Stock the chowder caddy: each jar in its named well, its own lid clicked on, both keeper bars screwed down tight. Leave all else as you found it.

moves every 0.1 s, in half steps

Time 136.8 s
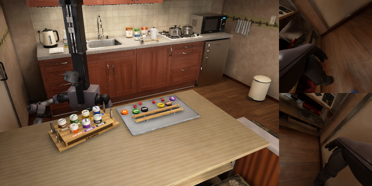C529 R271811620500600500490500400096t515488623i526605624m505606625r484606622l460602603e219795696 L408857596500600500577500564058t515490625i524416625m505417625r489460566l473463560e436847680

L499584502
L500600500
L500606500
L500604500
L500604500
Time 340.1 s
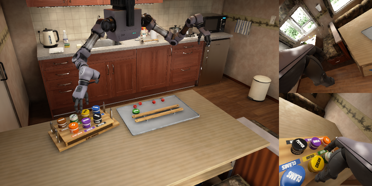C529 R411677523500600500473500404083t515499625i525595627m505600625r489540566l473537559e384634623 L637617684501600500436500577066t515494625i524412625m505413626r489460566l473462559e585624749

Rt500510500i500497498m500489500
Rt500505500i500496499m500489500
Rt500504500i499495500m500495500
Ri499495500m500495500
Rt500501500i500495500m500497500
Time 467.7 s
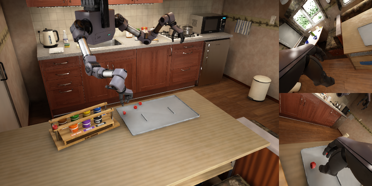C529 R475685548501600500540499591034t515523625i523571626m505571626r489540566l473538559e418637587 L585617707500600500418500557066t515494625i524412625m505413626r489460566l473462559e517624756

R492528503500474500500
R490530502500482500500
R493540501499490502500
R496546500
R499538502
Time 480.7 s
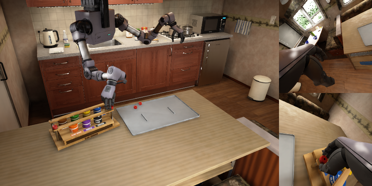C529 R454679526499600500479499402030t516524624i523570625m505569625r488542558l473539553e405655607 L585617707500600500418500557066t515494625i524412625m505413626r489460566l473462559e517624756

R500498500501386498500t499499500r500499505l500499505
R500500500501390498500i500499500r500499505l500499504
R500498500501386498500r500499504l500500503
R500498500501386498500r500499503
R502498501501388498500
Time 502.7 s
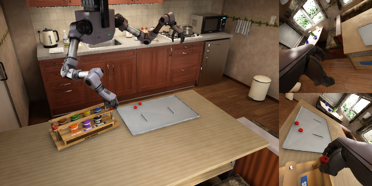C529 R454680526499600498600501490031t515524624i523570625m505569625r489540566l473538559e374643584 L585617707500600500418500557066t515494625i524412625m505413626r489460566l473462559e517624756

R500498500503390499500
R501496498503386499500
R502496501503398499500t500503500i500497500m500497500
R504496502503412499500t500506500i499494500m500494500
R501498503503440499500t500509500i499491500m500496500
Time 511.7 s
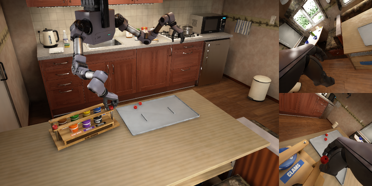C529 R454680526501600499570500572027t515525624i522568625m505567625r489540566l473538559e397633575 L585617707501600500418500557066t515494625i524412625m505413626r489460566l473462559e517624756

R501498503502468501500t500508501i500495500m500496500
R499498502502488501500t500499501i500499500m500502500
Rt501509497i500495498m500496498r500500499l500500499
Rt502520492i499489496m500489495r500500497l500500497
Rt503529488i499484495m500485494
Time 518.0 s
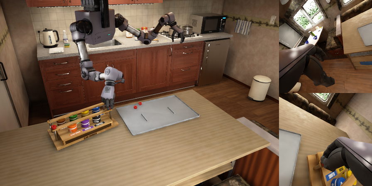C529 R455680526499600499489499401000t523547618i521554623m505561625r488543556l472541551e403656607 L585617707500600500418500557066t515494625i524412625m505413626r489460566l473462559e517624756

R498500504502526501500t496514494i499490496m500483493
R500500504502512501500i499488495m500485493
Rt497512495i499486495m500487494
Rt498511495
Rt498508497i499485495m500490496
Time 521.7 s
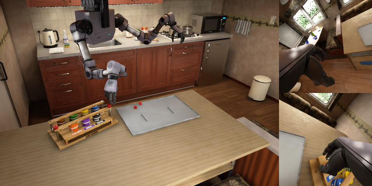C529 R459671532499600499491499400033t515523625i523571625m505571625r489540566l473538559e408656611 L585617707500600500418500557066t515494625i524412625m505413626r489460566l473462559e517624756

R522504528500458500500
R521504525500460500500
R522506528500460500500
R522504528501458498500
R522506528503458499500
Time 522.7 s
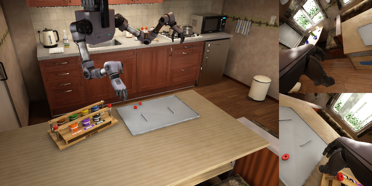C529 R471674547500600498563499422034t515522625i523571625m505571625r489540566l473538559e403659618 L585617707500600500418500557066t515494625i524412625m505413626r489460566l473462559e517624756

R513504515500478500500
R513504515500478500500
R515504516501474498500
R517506521501468498500
R519508525502464501500
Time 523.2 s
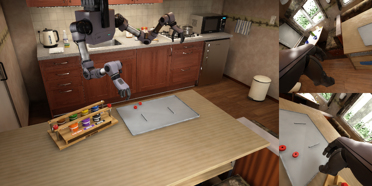C529 R475675551501600498579498439034t515522625i523571625m505571625r489540566l473538559e403659618 L585617707500600500418500557066t515494625i524412625m505413626r489460566l473462559e517624756

R522510528502462501500
R523510526500460500500
R520510527500460500500
R522512528501458498500
R523514526501460498500
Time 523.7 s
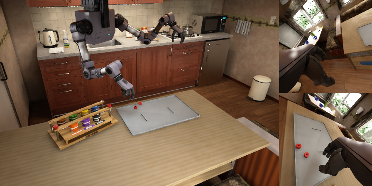C529 R481678558501600499595499470034t515522625i523571625m505571625r489540566l473538559e404659617 L585617707500600500418500557066t515494625i524412625m505413626r489460566l473462559e517624756

R522516528500460500500
R522516528500460500500
R521516525502462501500
R519516520501470498500
R516516518501480498500
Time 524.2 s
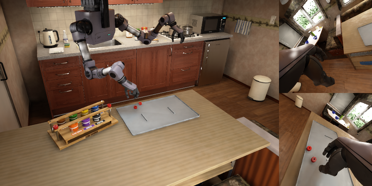C529 R487682565501600499600499503034t515522625i523571625m505571625r489540566l473538559e407657616 L585617707500600500418500557066t515494625i524412625m505413626r489460566l473462559e517624756

R518532526500490500500
R527550533
R524562529
R512564517
R504548506500500500500
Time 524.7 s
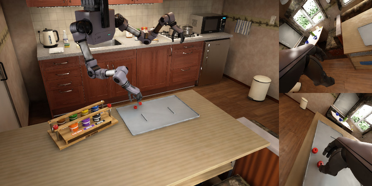C529 R492694571501600499600499508034t515522625i523571625m505571625r489540566l473538559e411658622 L585617707500600500418500557066t515494625i524412625m505413626r489460566l473462559e517624756

R501528503
R501512498
hold
R500502500
R500500500
hold
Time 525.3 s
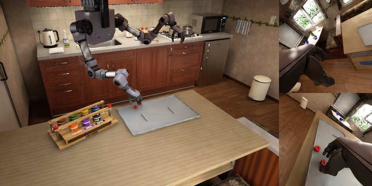C529 R492698571501600499600499508034t515522625i523571625m505571625r489540566l473538559e410658623 L585617707500600500418500557066t515494625i524412625m505413626r489460566l473462559e517624756

hold
R502486496500496500500
R501474494500492500500
R502472490500488500500
R502482490500484500500
R503488488500482500500
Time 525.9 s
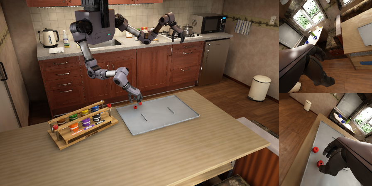C529 R492694570501600499599499514034t515522625i523571625m505571625r489540566l473538559e411657619 L585617707500600500418500557066t515494625i524412625m505413626r489460566l473462559e517624756

R502494487500484500500
R502508492502488501500
R503518495
R501522498500498500500
R500520500
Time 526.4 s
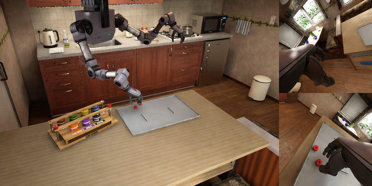C529 R493695568501600500597499525034t515522625i523571625m505571625r489540566l473538559e413656615 L585617707500600500418500557066t515494625i524412625m505413626r489460566l473462559e517624756

R500514500
R500508500
hold
hold
hold
R500504500
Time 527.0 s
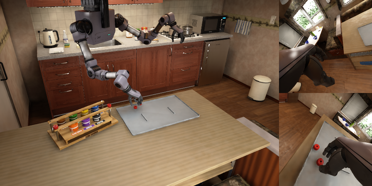C529 R493698568501600499597499525034t515522625i523571625m505571625r489540566l473538559e412656615 L585617707500600500418500557066t515494625i524412625m505413626r489460566l473462559e517624756

R501510498
R502516501
R502520501
R500524500
R498522499t500503500i500498500m500499500
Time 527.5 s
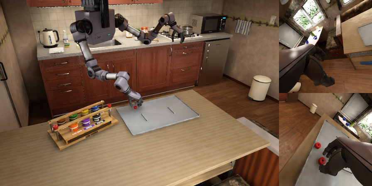C529 R493702568501600500597499525034t515522625i523571625m505571625r489540566l473538559e412656615 L585617707500600500418500557066t515494625i524412625m505413626r489460566l473462559e517624756

R501516498t500507500i500495500m500496500
R500512500
Rt500506500i499495500m500496500
Rt500505500i499495500m500496500
Rt500500499i500499500m500496501
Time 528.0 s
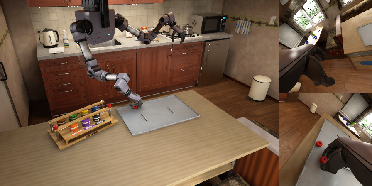C529 R493705568501600499597499525023t515529625i522566626m505567625r489540566l473538559e412656615 L585617707500600500418500557066t515494625i524412625m505413626r489460566l473462559e517624756

Rm500496500
Rm500495500
Rt501500500m500494500
Rt500499501
Rt501508498i500495498m500497498r500500499
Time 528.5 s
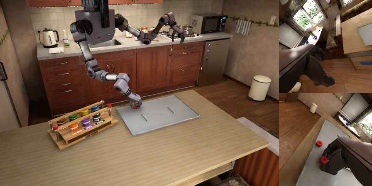C529 R493705568501600499597499525022t515527625i522566626m505560626r489540566l473538559e412656615 L585617707500600500418500557066t515494625i524412625m505413626r489460566l473462559e517624756

Rt501516496i499492498m500496497r500500497l500500497
Rt501516495
Rt501516495i499492498m500494497r500500497
Rt502518494i499490497m500492496r500500497l500500498
Rt502519494i499488497m500491496l500500498
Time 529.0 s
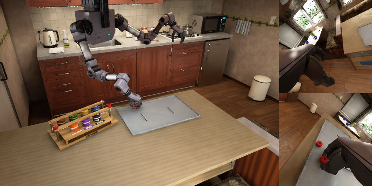C529 R493705568501600499597499525017t514531624i522565625m505561625r489540562l473538556e412656615 L585617707500600500418500557066t515494625i524412625m505413626r489460566l473462559e517624756

R500496500t503520494i499487496m500490496r500500497l500500498
R496482500r500501497l500501498
R488464503500498500500m500491496l500501498
R465446503500492500500
R445434505500484500500r500501498l500501498
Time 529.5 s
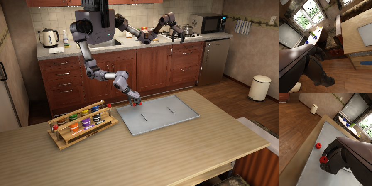C529 R490698568501600499596499527017t514530624i522564625m505560625r488541558l473538553e409657615 L585617707500600500418500557066t515494625i524412625m505413626r489460566l473462559e517624756

R428436502500474500500t503523492i499487496m500490496
R423444499502466501500t504526490i499485495m500489495
R421452494502460501500t504529488i499484494m500487494r500501499l500501499
R428458488502460501500
R437466484502464501500r500501499
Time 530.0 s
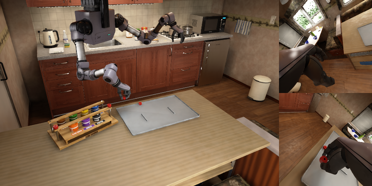C529 R471684568502600499585499553016t514531624i522564625m505560625r488542556l472540551e393656604 L585617707500600500418500557066t515494625i524412625m505413626r489460566l473462559e517624756

R447474482502470501500
R459480483502476501500
R467484485502480501500t505525490i499485495m500489495
R464480478502476501500t504519493i499488496m500491496
R453476469500470500500
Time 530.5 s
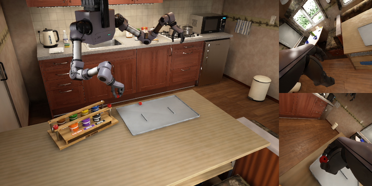C529 R461679564501600500572499569016t514531624i522564625m505560625r488543556l472540551e384650593 L585617707500600500418500557066t515494625i524412625m505413626r489460566l473462559e517624756

R446472459500464500500t503521493i499487496
R446472455500464500500t503520493i499488496m500492496
R452474451502466501500
R460478454502472501500
R465482452500482500500t503522493i499487496m500491496
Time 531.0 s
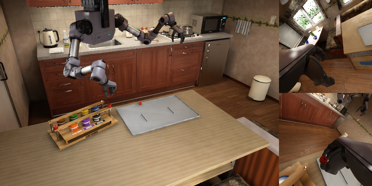C529 R447672552502600501546499589017t515531624i522564625m505560625r488543556l472540551e380641581 L585617707500600500418500557066t515494625i524412625m505413626r489460566l473462559e517624756

R468486452t503520493i499488496m500492496
R475498464499498502500
R486510478m500492497
R495518491
R499518497
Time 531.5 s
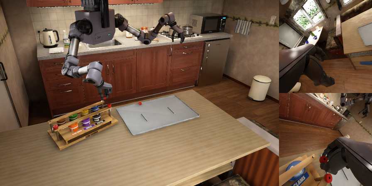C529 R442671545501600501543499590017t515531624i522564625m505560625r488543556l472540551e379637577 L585617707500600500418500557066t515494625i524412625m505413626r489460566l473462559e517624756

R500512500
R500506500
R500502500
hold
hold
R500500500
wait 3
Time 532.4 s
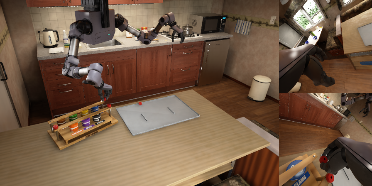C529 R441674545501600500543499590017t515531624i522564625m505560625r488543556l472540551e379638578 L585617707500600500418500557066t515494625i524412625m505413626r489460566l473462559e517624756

R496490503
R492480507500498500500
R486476511500494500500
R482480516500490500500
R477486520500490500500
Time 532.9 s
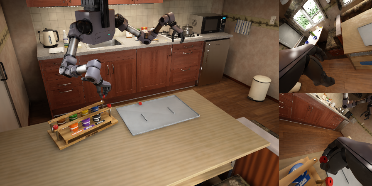C529 R439669547501600500539500592017t515531624i522564625m505560625r488543556l472540551e375636577 L585617707500600500418500557066t515494625i524412625m505413626r489460566l473462559e517624756

R478494518503490499500
R482508514
R492520507
R497522505500500500500
R499518502
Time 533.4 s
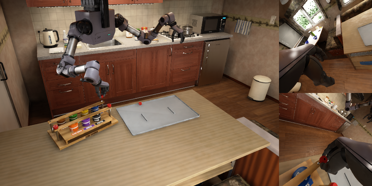C529 R436672550501600501535499594017t515531624i522564625m505560625r488543556l472540551e371636578 L585617707500600500418500557066t515494625i524412625m505413626r489460566l473462559e517624756

R500512500
R501508498
hold
hold
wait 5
R500502500
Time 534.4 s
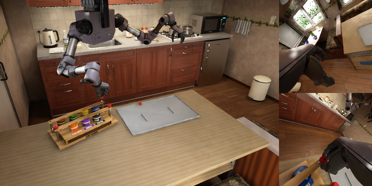C529 R436673550501600501535499594017t515531624i522564625m505560625r488543556l472540551e371637578 L585617707500600500418500557066t515494625i524412625m505413626r489460566l473462559e517624756

R500504500
R501510503
R499512502
R500514500
R500514500
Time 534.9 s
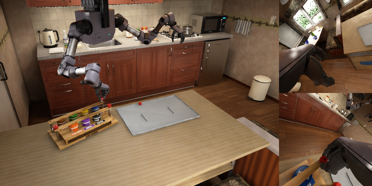C529 R436676550501600501535499594017t515531624i522564625m505560625r488543556l472540551e371638579 L585617707500600500418500557066t515494625i524412625m505413626r489460566l473462559e517624756

R500512500
R498506499
R498504499
R498504499
R500506500t503521493i499486496
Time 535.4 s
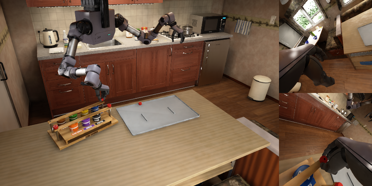C529 R436678550501600501535499594017t515531624i522564625m505560625r488543556l472540551e372639580 L585617707500600500418500557066t515494625i524412625m505413626r489460566l473462559e517624756

R500504500t502520494i499487496m500492497
Rt503521493i499486496
R498500499m500491496
Rt504524491i499485495m500490495
Rt504527489i499484494m500488494
R498500499500504500500i499483494
R498500499500526500500t504526490i499484494m500489495
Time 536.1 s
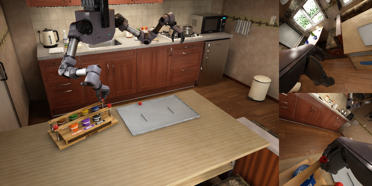C529 R436678550501600501536499593016t514531624i522564625m505560625r488543556l472540551e372639580 L585617707500600500418500557066t515494625i524412625m505413626r489460566l473462559e517624756

R498500499499552502500t504524491i499485495m500490496
R498500499499580502500
R498502499498602499500t505522492i499486496m500491496
R496502498498612499500
R498502499498610499500t505520493i499487496
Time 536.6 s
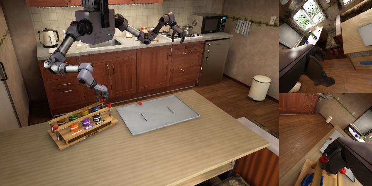C529 R435678550500600500589500546017t514531624i522564625m505561625r488543556l472540551e347627580 L585617707500600500418500557066t515494625i524412625m505413626r489460566l473462559e517624756

R499502502498606499500m500491496
R499502502499604497500t503519494m500492497
R501502503499604497500
R501500503499610497500
R502500501498612499500
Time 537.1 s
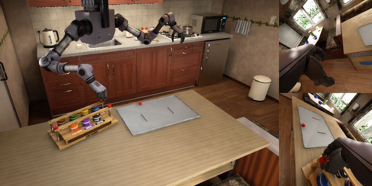C529 R435678550500600500594500465017t514530624i522564625m505560625r488543556l472540551e338633592 L585617707500600500418500557066t515494625i524412625m505413626r489460566l473462559e517624756

R502502501498614499500
R502500501498616499500i499489496m500494497
R502500501497614501500
R502502501499612502500
R504500502499612502500t504518494i499492497m500496498
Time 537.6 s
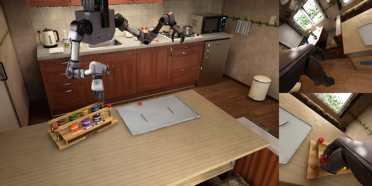C529 R435678550500600499513499401017t513529624i522563625m505559625r488543556l472540551e372661622 L585617707501600500418500557066t515494625i524412625m505413626r489460566l473462559e517624756

R504500500499600502500t502507498i500496499m500498499
R504500500499578502500t501500500i500500501m500499500
R503500499499552502500t501499500i500501500m500499500
R503500499499524502500t501499500m500501500
R502502501500488500500i500501500
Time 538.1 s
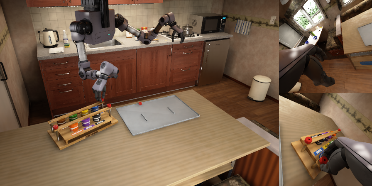C529 R435678550499600499455499411021t513527624i522564625m505561625r488543556l472540551e393662625 L585617707500600500418500557066t515494625i524412625m505413626r489460566l473462559e517624756

R502500501500454500500t501499500i500502500m500502500
R500500500500424500500t501495500i501506500m500507499r500499502l500499502
R501500498500404500500t501495500m500510499r500499505l500499504
R500500500500392500500t501498500m500509499r500499505l501498505
R500498500500390500500m500503500r500499505l500498505
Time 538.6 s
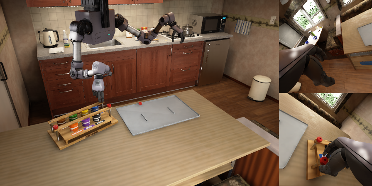C529 R436679550499600499520499402033t514522624i523570625m505571624r488542560l473539554e371661622 L585617707500600500418500557066t515494625i524412625m505413626r489460566l473462559e517624756

R500498500501386498500m500499501r500499505l500499504
R500500500501388498500r500499505l500500503
R497500501503388499500l500500502
R499498502503388499500
R500498500504392497500
